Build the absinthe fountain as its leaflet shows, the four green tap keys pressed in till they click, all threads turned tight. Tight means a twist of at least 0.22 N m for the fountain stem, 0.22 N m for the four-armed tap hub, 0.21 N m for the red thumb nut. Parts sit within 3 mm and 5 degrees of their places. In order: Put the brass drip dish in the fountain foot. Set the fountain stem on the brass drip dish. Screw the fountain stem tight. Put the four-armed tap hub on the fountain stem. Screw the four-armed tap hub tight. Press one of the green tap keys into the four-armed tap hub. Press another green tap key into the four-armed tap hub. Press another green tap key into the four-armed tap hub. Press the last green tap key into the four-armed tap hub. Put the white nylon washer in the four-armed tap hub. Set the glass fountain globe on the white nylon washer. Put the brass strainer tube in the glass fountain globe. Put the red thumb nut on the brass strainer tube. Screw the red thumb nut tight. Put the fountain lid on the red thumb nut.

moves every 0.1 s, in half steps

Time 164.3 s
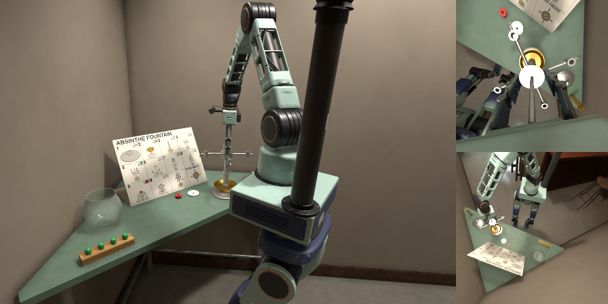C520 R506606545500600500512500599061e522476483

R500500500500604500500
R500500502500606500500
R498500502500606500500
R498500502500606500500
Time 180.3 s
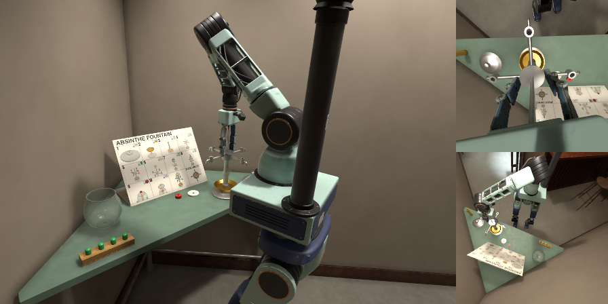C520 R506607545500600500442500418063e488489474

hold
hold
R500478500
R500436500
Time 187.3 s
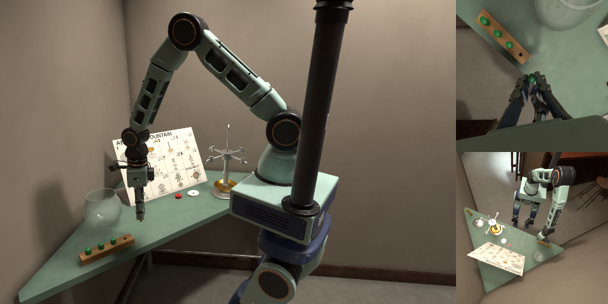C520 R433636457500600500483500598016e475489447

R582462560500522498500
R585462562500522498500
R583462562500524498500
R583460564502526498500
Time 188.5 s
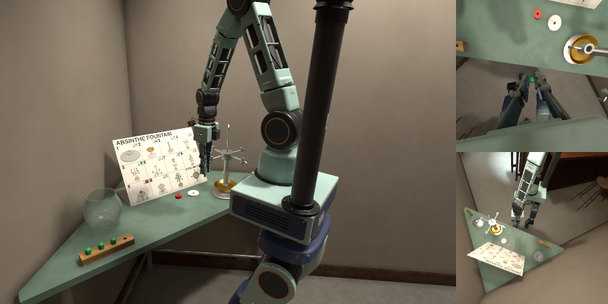C520 R486610498500600500545500589016e513466458

R574460572500534498500
R572460572502532498500
R572460572502530500500
R573460574500530500500
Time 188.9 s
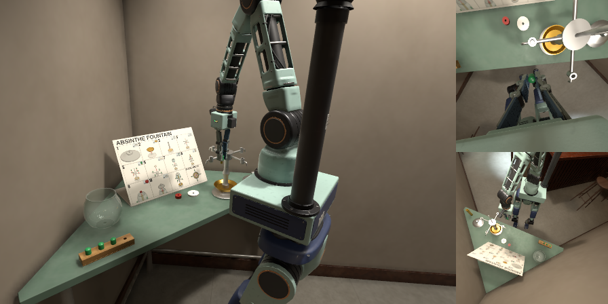C520 R502601513499600500565500576016e521465459

R573464576500530498500
R568474581502528498500
R563484586502524498500
R551492592500520500500
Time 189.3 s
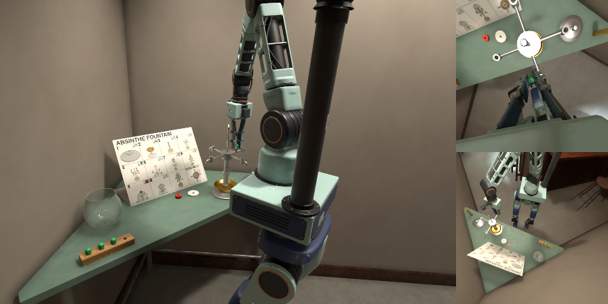C520 R517595531500600500580500560016e523466466

R543496600500516500500
R529498604502512500500
R517500605502510500500
R507508584502506500500
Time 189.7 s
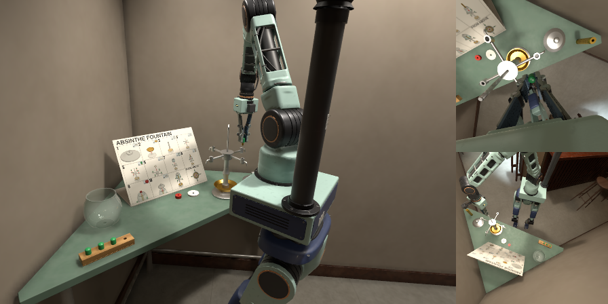C520 R524594553500600499585501552016e521475481

R505516560
R501516528504502499500
R500512510
hold
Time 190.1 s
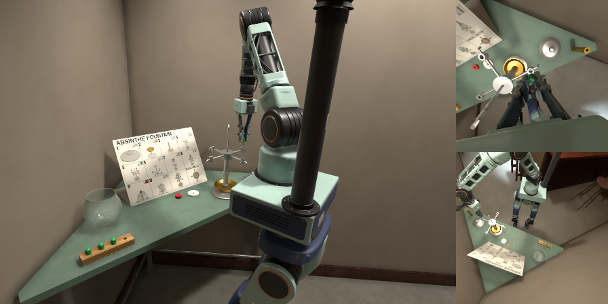C520 R525597561500600500586500550016e520480487

R500502498
hold
hold
hold
R496510503
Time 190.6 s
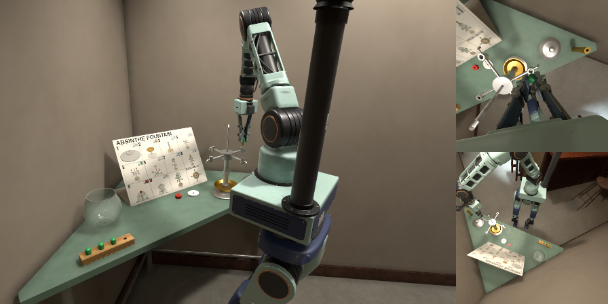C520 R525598561500600500586500550016e520480487

R492520503
R492524501
R496524501
R500524500
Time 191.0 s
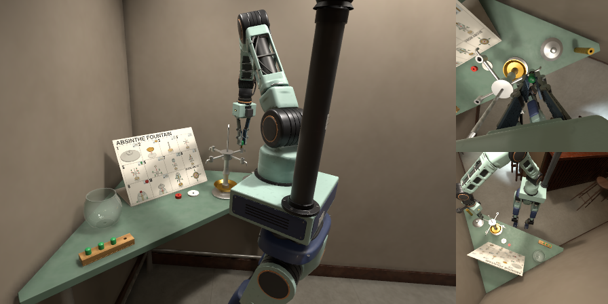C520 R524602561500600500586500550016e519482489

R500524500
R500520500
R500516498
R500520498
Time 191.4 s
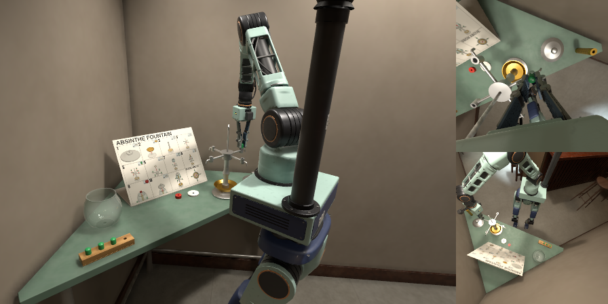C520 R524605562500600501586500550016e519483491

R500526498
hold
hold
R500514498
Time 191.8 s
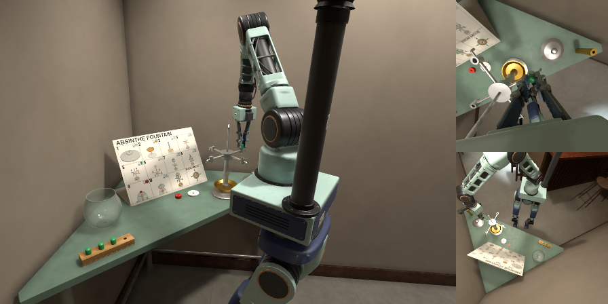C520 R524606562500600501586500550016e519483491

R500506498
R500498498
R500494498
R500492498
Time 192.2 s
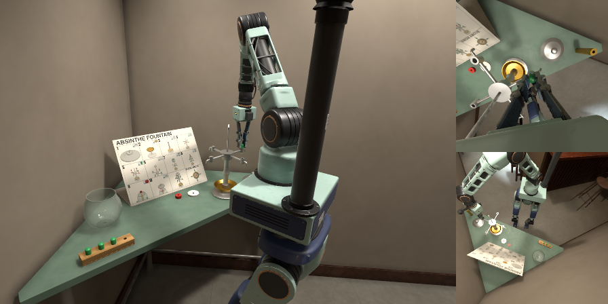C520 R524605562500600500586500550016e519483491

hold
hold
R500494498498500500518
hold
R500496500
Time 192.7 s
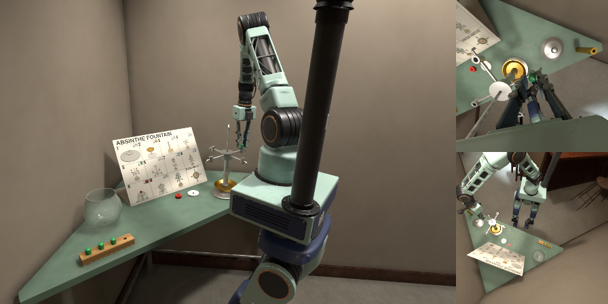C520 R524605561500600500586500550030e519483491

hold
R500490502
R500470500
R496460480500498500500
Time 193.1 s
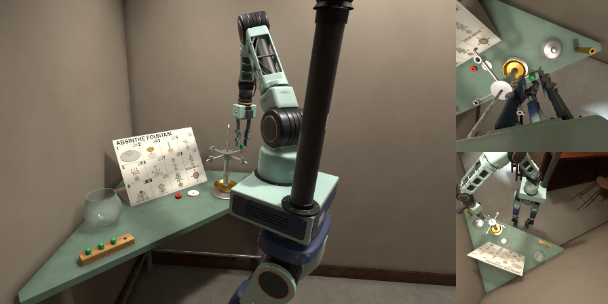C520 R524602561500600500586500550034e520482489

R494464446500496500500
R489480419500494500500
R484496403500492500500
R476508401500488500500
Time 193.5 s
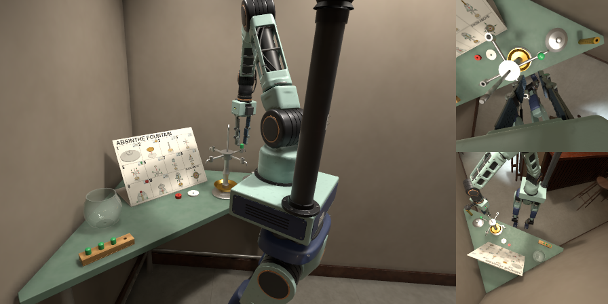C520 R521597546500600500584500554034e521472477

R464512403498484500500
R454514407498482500500
R445516412498478500500
R439520420498474498500
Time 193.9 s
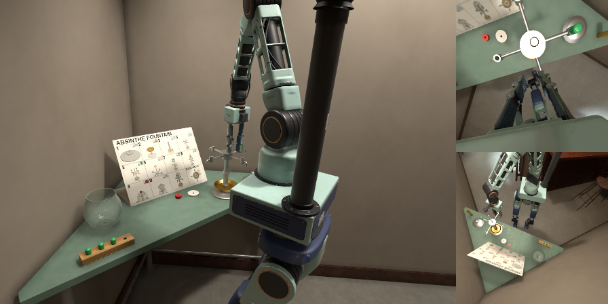C520 R511600525500600501576500565034e522467465

R431526423498472498500e477496472
R427530426498472500500
R427530426498470500500
R428530428500468500500
